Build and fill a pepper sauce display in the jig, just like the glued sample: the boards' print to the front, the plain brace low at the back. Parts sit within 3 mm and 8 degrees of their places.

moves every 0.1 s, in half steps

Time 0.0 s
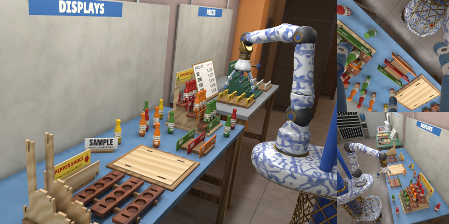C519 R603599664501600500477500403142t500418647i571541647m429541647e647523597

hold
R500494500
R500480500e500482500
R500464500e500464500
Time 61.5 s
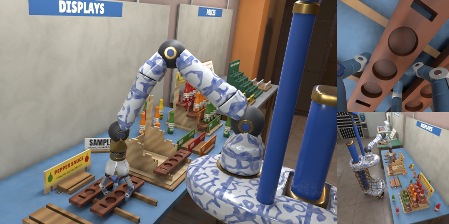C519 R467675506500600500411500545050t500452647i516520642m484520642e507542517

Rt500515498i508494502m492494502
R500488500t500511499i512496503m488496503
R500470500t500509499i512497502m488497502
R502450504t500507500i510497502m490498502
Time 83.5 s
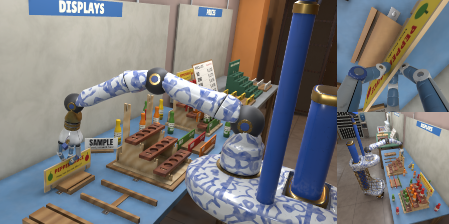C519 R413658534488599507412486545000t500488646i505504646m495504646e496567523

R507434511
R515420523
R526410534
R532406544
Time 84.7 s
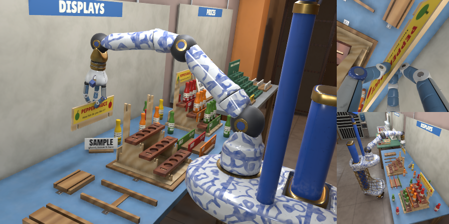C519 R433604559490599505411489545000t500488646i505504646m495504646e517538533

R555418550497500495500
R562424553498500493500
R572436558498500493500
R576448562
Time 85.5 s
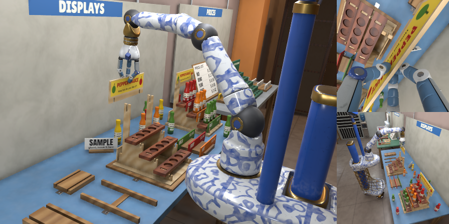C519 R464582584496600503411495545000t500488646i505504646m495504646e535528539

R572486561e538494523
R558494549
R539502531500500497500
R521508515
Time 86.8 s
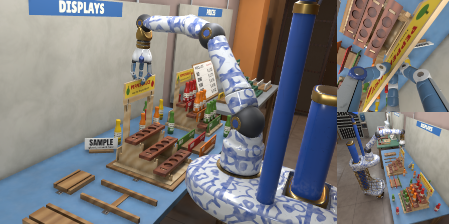C519 R475587594497600502411497545000t500488646i505504646m495504646e542527544

R500524500
R500528500
R501532498
R500534500
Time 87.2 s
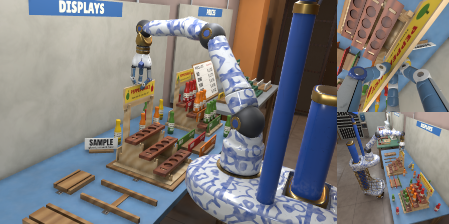C519 R475593594497600502411497545000t500488646i505504646m495504646e542527544

R500534500
R500534500
R500530500
R500518500
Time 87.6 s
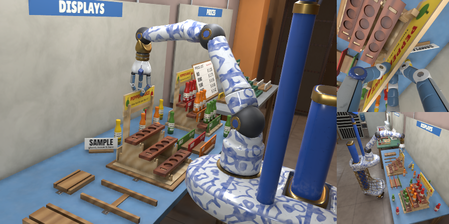C519 R475600594497600502411497545000t500488646i505504646m495504646e542528545

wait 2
Ri471482472
R500506500t500521488i477486481m523486481
Rt500507497i491495495m509495495
Rt500499500i501500500m499500500
Rt500499500i501500500m499500500
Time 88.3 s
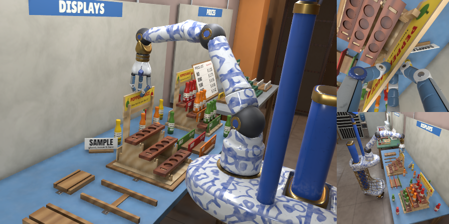C519 R475601594497600502411497545003t500487646i506505646m494505646e542527545

Rt500498499i501500499m499500499
Rt500498499i501500499m499500499
Rt500495500i506503500m494503500
Rt500491500i510505500m491505500
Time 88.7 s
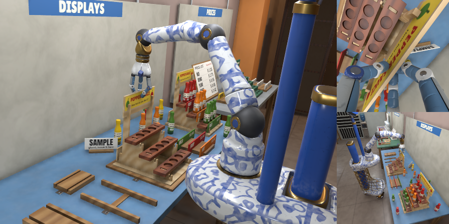C519 R475601594497600502411497545009t500483646i508506646m492506646e542528545

R500498500t500493501m491505501
Rt500498500
Rt500502500
hold
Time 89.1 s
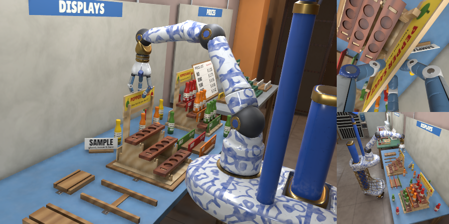C519 R475601594497600502411497545025t500478646i517510646m483510647e542528545

Rm499500500
hold
hold
R500478500
R500458500
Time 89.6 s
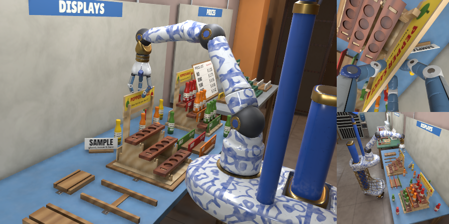C519 R475600594497600502411497545025t500479646i517510646m482510647e542527545

R500452500
R504462501
R520472511
R538478523502500504500
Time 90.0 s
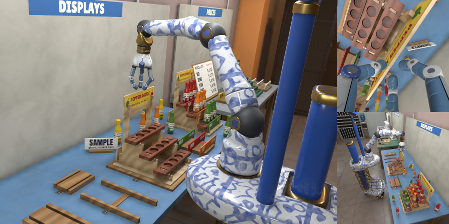C519 R476592595497600502411497545025t500479646i517510646m482510647e543526544

R561482536505500507500i501500500
R578488547505500509500
R587494555504500508500
R591504563504500508500t500499500i501500500m499500500e558488508
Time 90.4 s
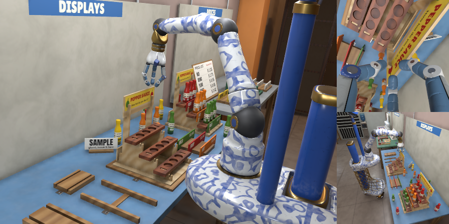C519 R491589604491599505411490545025t500479646i518510646m482510647e553521542

R586516565503500505500
R581530565502500504500i501501500
R569548564
R561562565
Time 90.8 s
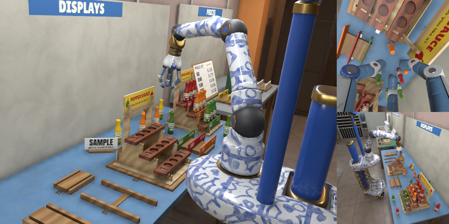C519 R507595617488599506411486544027t500478646i519511646m482510647e562522547

R551574561498502496500
R540582558498502493500t500499500i501500500m499501500
R534588553498500493500
R529592550498500493500m499501500
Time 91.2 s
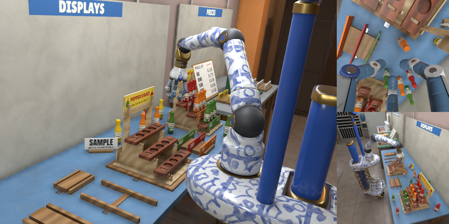C519 R517612629491600504411490545029t500478646i519511646m481511647e562532558

R532592546498500493500
R532592546499500492500
R539592544499500492500
R541590541498500493500
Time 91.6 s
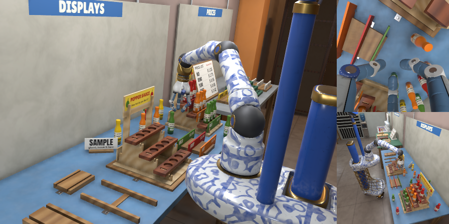C519 R524631639497600502411496545029t500477646i520511646m480511647e561545568

R545590539498500496500
R547590538498500496500
R546588532
R538584526501500496500
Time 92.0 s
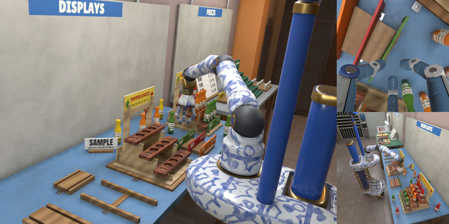C519 R534650646499600499411500545029t500477646i520511646m480511647e562560575

R524568514
R509548508e507532511
R503526503
hold
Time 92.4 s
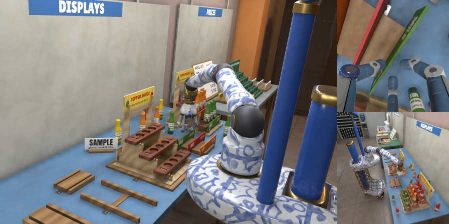C519 R537661648501600499411501545029t500477646i520511646m480511647e563567578

hold
R500498500
R502502501
R500516500
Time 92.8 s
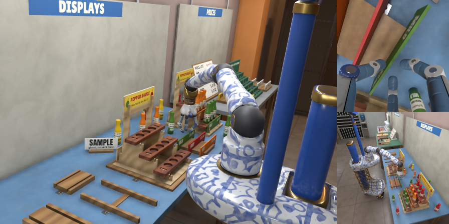C519 R537661649501600500411501545029t500477646i520511646m480511647e563567578

R500530500
R500536500
R500532500
R500520497
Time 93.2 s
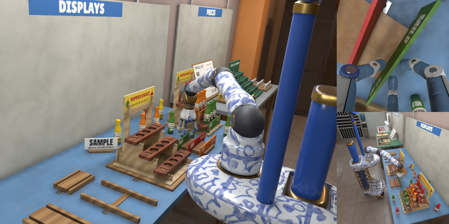C519 R537668648501600500411501545029t500477646i520511646m480511647e562571579

hold
R500500500
Rt500502500i498499500m503498500
Rt500504500i496498500m505497500
Rt500504500
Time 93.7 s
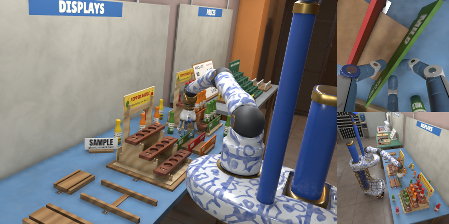C519 R537669648501600500411501545026t500479646i518510646m482510647e562572579

Rt500504500i496498500m505497499
Rt500504500i496498500m505497500
Rt500504500i496498500
Rt500504500i496498500m504498500
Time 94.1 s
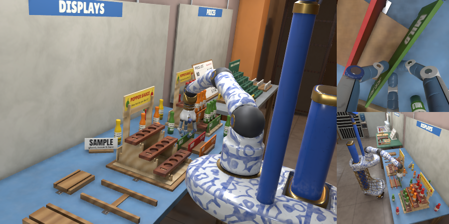C519 R537669648501600500411501545015t500484646i514508646m488507647e562572579

Rt500504500i496498500m505497500
Rt500504500i496498500m505497500
Rt500499500i496497500m500499500
Rt500499500i496497500m499500499
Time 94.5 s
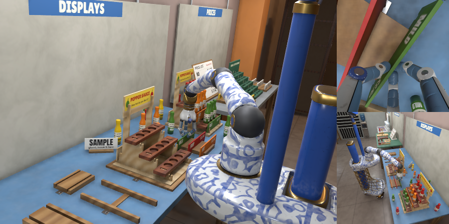C519 R537669648501600500411501545008t500486647i510506647m491506648e562572579

Ri495497500
Ri495497500
Rt500506498i494496496m507496497
Rt500516492i482489486m519489488
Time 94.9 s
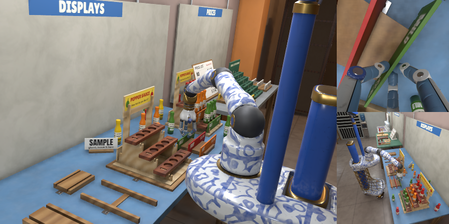C519 R537669648501600500411501545006t500485647i506505647m491506646e562572579

Rt500525484i473483474m529483476
Rt500526483i471482472m530483474
Rt500526483m529483474
hold
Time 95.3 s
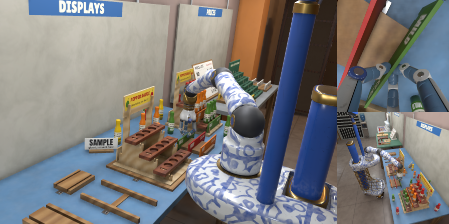C519 R537669648501600500411501545000t500488646i504504645m494504645e562572579

hold
R500480500
R501462498
R503456490
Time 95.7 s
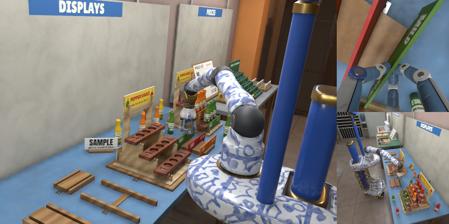C519 R537665648501600500411501545000t500488646i504504645m494504645e563569578

R508458478500502503500
R515454456502500504500
R520446434502500504500
R522444415500500503500
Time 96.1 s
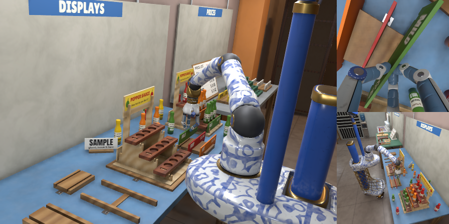C519 R540656640499600502411498545000t500488646i504504645m494504645e568553573

R520446405
R514450400
R509456397496500499500
R500468392495500496500
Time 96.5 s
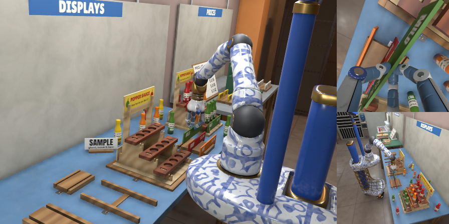C519 R543645620498600502411497545000t500488646i504504645m494504645e572533560

R493478391495500496500
R486490391495500496500
R480500391495500496500t500525484
R474512392495500496500e483472461
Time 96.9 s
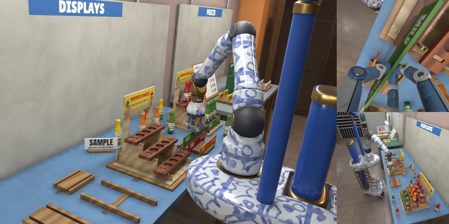C519 R541643597500600501411500545000t500488646i504504645m494504645e569522548

R469520392
R465526397497500497500
R464530401
R467532414
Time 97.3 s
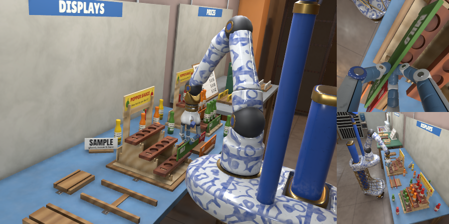C519 R534648576502600500411502545000t500488646i504504645m494504645e563518541

R471530431
R477528456
R485522477
R493512492
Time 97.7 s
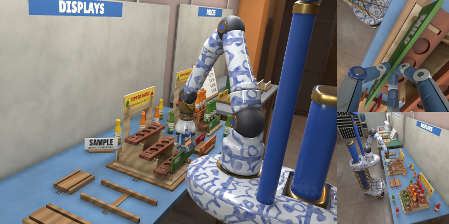C519 R529654565502600499411503545000t500488646i504504645m494504645e557519541

hold
hold
hold
R491506505500498500500
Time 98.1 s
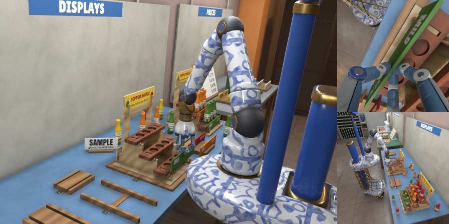C519 R529654565502600499411502545000t500488646i504504645m494504645e557519541

R484512510
R487518507
R496520502
R500520500
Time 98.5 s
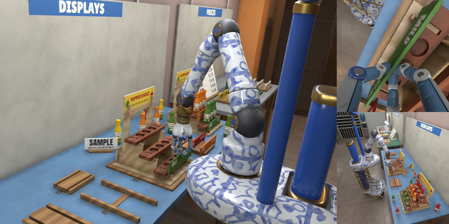C519 R527658566502600499411503545000t500488646i504504645m494504645e554522544

R500518500
R500520500
R500522500
R500528500
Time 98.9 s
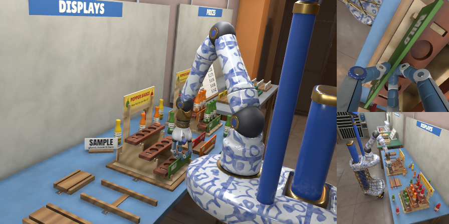C519 R527663566502600499411502545000t500488646i504504645m494504645e551525547

R500528500
R500518500
hold
hold
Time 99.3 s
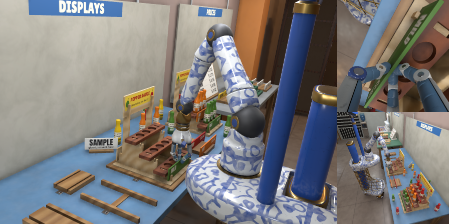C519 R527665566502600499410502544000t500488646i504504645m494504645e549527548

R502506501501500498500t500513493i484490489m516491489
Rt500501500i499500500m501500500
Rt500499500i501500500m499500500
Rt500499500i501501500m499501500
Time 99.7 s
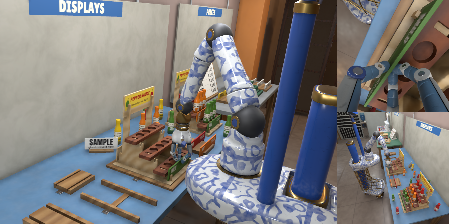C519 R527665566502600500410502544004t500485647i505504645m493504645e549527548

Rt500499499i502501500m498501500
Rt500499499i502502500m498502500
Rt500494499i510506501m492505501
Rt500493500i513507503m490506503
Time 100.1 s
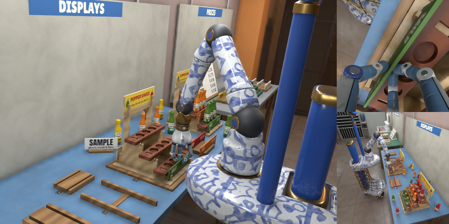C519 R527666566502600500410502545010t500481646i507505643m491505643e548527548

Ri515507503m488507503
Rt500500501i514507504m487507504
Ri514506504m488506504
R498504499i512506504m489506504
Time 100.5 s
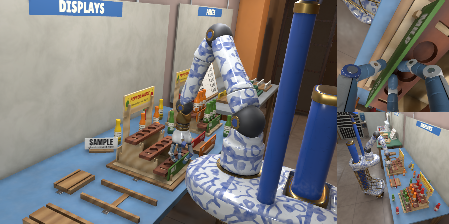C519 R527665566502600500410502545022t500479647i516509644m484509644e549527548

Rt500501500i512505505m489506505
hold
Ri510505505
R499496502
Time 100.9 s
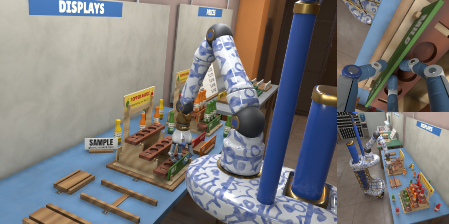C519 R527665566502600500410502545026t500480647i518511646m482510646e549527548

R499476502i509504505m491505505
R500462503i506503503m495503503
R508456506i496498499m504498499
R520454524t500499500i493497497m507496497
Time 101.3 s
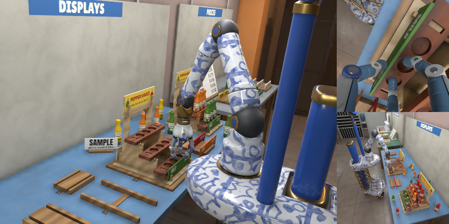C519 R528658568503600500410502544034t500480647i524513649m477513649e553523544

R532448546
R541450570499500502500t500498500
R543462586m501500499e557502518
R543480599
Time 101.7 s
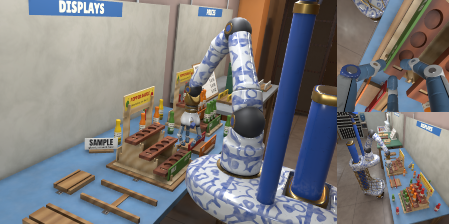C519 R536648583502600499410502544029t500478647i520511647m481511647e564520544

R545498603m499500500
R548510603502502501500t500499500i501500500m499500500
R553518600
R557520598502500501500
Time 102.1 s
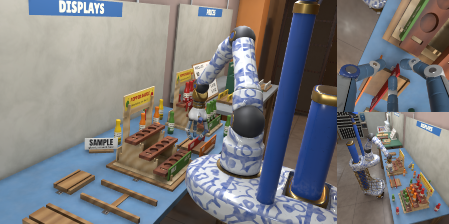C519 R546651604501600499411501545030t500477647i520511647m480511647e572527554

R560522595
R561524593
R562524592
R557524585
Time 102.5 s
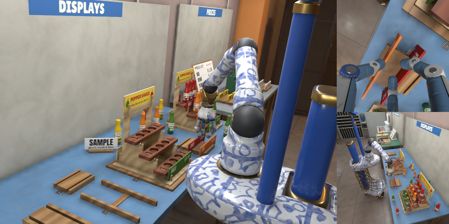C519 R559655623501600498411501545030t500477647i520511647m480511647e578538564

R551524574
R538524554
R522524533
R510518516503500500500
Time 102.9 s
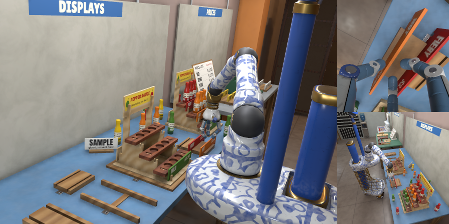C519 R566660633501600499411501545030t500477647i520511647m480511647e582548570

R503508505
hold
hold
hold
hold
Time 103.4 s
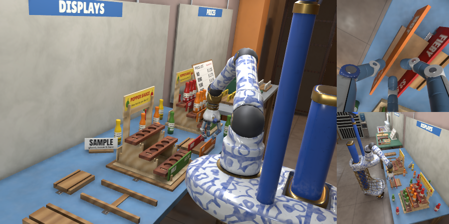C519 R566661633501600500411501545030t500477647i520511647m480511647e582549571

R498516499
R498532499e507520511
R500538500
R502534501
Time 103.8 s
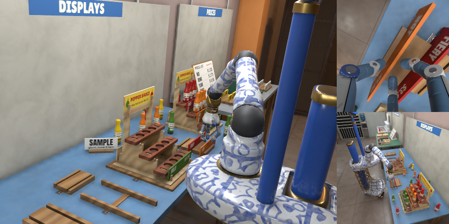C519 R566666633501600499411501545030t500477647i520511647m480511647e583552572

R500520500
hold
hold
Rt500503500i497498500m503499500
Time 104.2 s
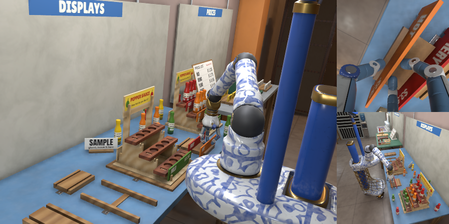C519 R566669633501600500411501545030t500477647i520511647m480511647e583554573

Rt500506500i495497500m505498500
Ri495497500
Rt500506500i495497500m505497500
Rt500506500i495497500m505497500
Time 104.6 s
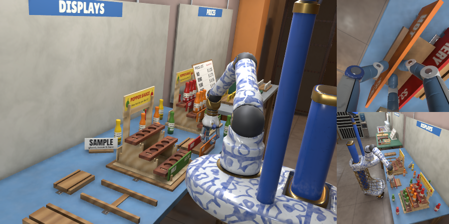C519 R566669633501600500411501545017t500484647i515508647m486509647e583553573

Rt500506500i495497500m505497500
Rt500506500i494497500m505497500
Rt500501499i494497499m505497499
Rt500500499i494496499m501499499
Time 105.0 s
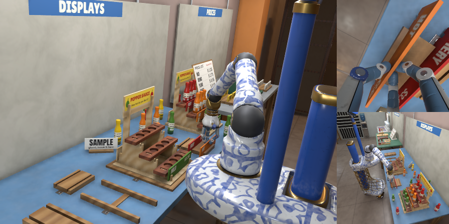C519 R566669633501600500411501545008t500487647i509506648m490506647e583553573

Ri494495499
Rt500503499i498498499m501498499
Rt500513494i487491490m514491492
Rt500523487i476485479m525485481
